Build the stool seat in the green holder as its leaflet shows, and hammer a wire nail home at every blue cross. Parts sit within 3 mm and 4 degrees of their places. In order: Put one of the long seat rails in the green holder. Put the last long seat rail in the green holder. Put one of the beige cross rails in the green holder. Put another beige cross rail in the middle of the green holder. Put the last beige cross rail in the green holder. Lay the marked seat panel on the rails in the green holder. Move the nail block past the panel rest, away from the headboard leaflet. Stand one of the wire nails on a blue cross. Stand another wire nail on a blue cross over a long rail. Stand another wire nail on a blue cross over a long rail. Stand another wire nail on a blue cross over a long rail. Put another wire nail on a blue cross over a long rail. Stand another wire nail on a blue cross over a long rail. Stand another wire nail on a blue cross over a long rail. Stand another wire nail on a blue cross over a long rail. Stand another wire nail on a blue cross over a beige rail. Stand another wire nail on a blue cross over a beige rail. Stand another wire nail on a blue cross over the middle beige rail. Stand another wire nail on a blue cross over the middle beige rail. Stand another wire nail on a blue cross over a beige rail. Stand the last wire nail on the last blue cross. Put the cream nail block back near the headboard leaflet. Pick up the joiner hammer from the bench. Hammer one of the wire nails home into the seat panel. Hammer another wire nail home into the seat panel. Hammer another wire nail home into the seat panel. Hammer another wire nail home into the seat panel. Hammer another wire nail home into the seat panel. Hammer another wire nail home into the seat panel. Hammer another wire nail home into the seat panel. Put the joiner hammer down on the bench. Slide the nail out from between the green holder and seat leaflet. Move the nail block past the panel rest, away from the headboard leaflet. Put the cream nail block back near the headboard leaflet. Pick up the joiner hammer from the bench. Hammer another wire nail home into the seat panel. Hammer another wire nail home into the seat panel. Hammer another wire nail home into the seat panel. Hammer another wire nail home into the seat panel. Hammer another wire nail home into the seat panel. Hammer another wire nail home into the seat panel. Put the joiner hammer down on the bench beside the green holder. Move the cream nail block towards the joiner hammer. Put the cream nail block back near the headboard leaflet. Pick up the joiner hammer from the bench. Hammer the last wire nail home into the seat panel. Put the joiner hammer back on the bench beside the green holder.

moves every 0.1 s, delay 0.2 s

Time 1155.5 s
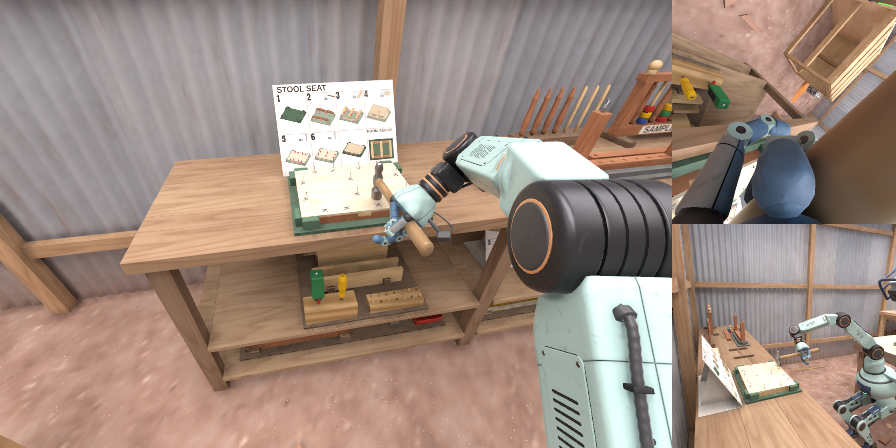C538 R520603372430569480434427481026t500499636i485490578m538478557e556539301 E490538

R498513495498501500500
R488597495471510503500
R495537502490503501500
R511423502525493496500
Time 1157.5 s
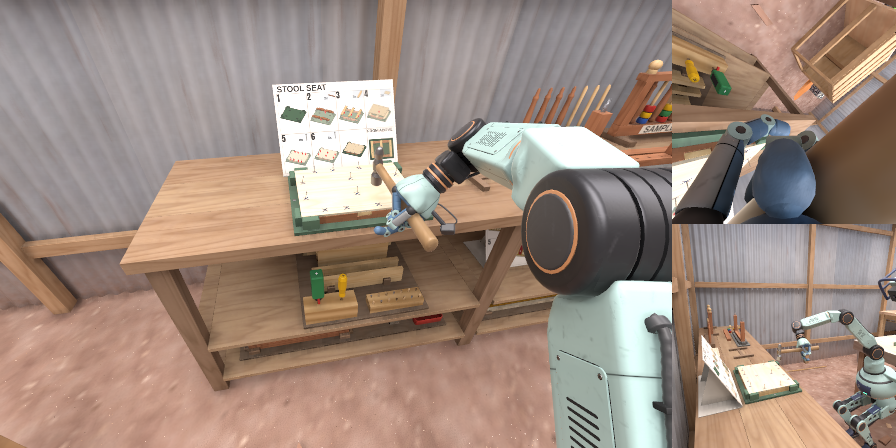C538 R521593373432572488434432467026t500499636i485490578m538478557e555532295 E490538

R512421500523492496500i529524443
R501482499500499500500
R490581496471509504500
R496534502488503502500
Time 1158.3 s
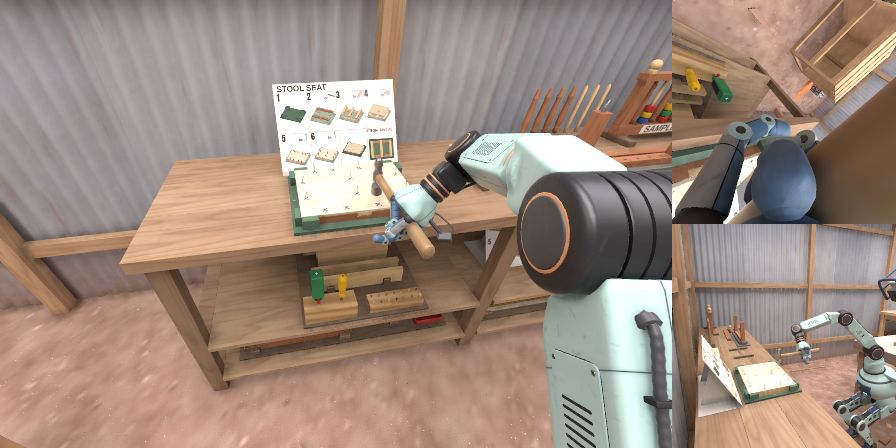C538 R520602372431571485433430475026t500499636i485489578m538478556e555533295 E490538

R504473505508498500500
R506455501507495500500
R503482502500498500500i529525443
R500507501495501501500
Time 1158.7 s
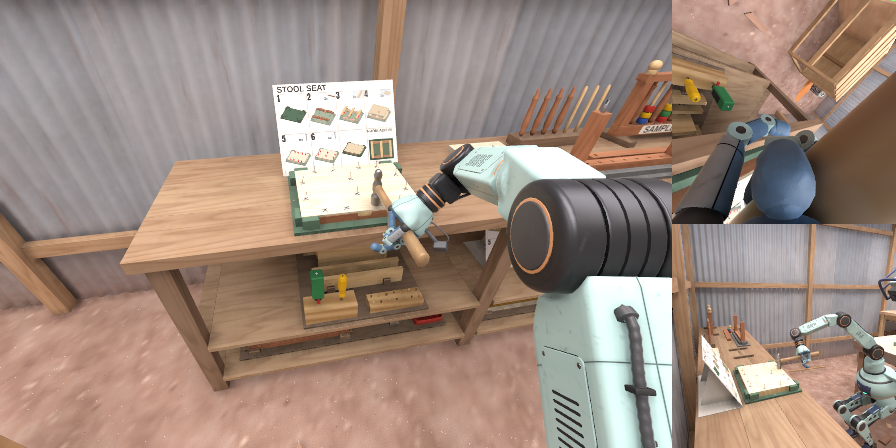C538 R519605372430570484434429478026t500499636i485489578m538478557e555537299 E490538

R499509500497501501500m442528463
R499504499499500500500
R500500499500500500500i530524443
R500499500
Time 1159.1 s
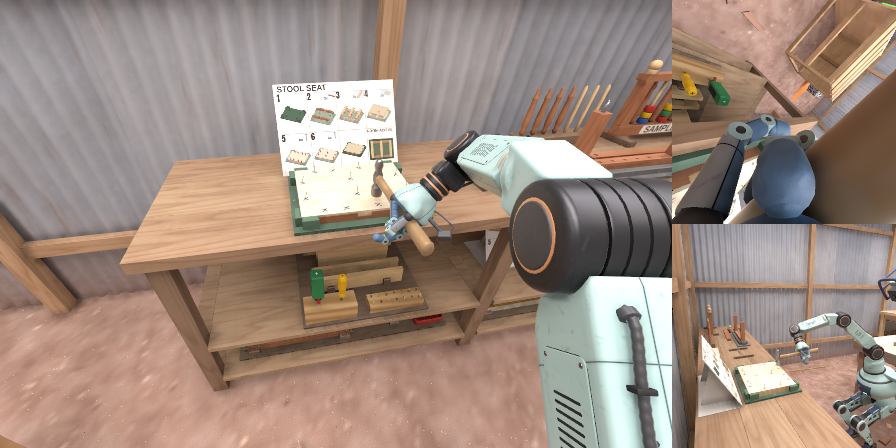C538 R520602373430569481434427479026t500499636i485489578m538478557e556538300 E490538

hold
hold
R501498500503500499500
hold
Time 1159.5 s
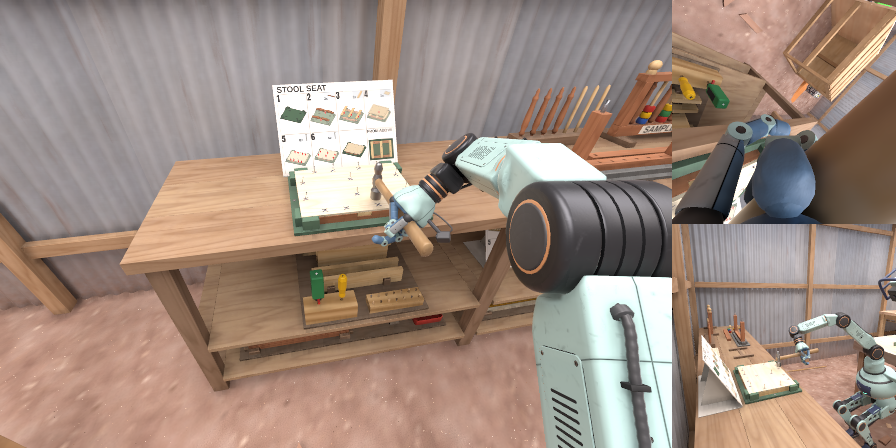C538 R519603373430568479435427481026t500499636i485490578m538478557e556539301 E490538

hold
hold
R503492501502501500500
R508485503502502500500
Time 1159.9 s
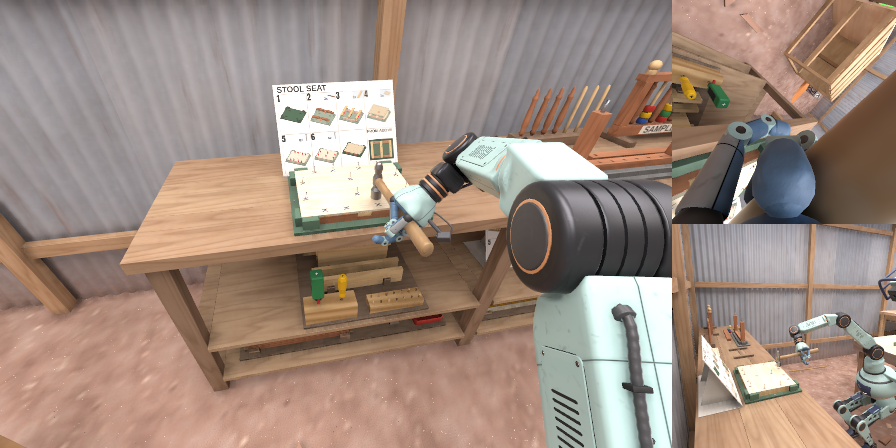C538 R520603373430569480434427480026t500499636i485490578m538478557e556539301 E490538

R517484505502504499500
R523487507501505499500
R521491506500505500500
R515495505501504500500
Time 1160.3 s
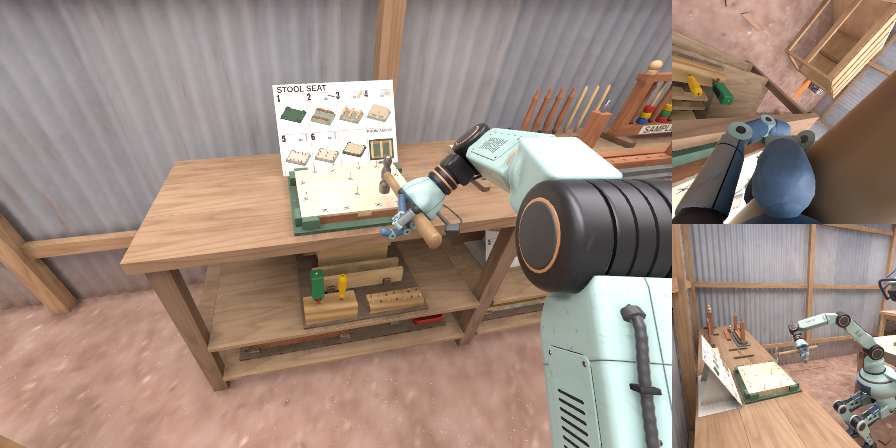C538 R525598374429569482433427484026t500499636i485490578m538478557e557538300 E490538

R508497503
hold
hold
hold
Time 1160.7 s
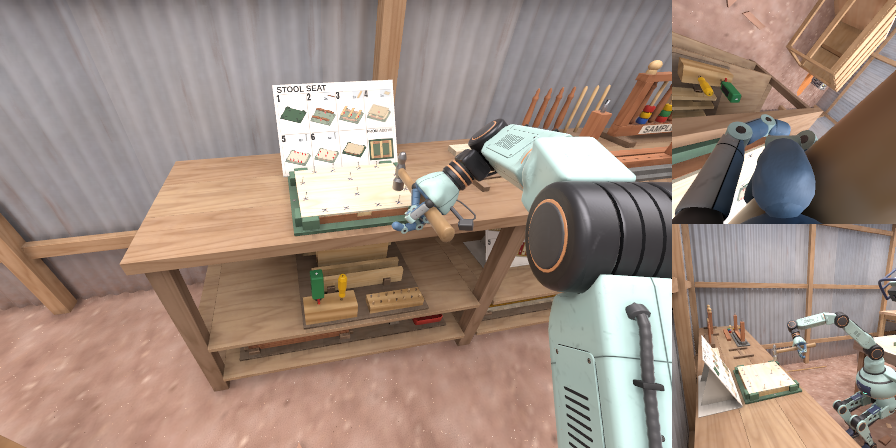C538 R530596376428568484433427488026t500499636i485490578m538478557e560539301 E490538

Ri530523442
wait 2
R495457493513499498500
R491434488520498497500
R499504493505500499500
R508581507487501502500
